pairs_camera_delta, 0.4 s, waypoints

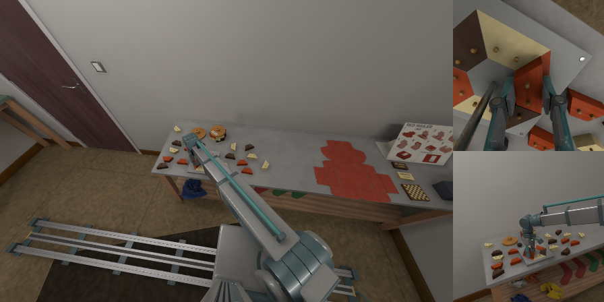R -201 74 1023, 0 60 80, -92 30 -23, 32. Base. Camera 899, 0 -60 -80

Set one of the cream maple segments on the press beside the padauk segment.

position x=+0 y=+0 z=+0 grip=+10
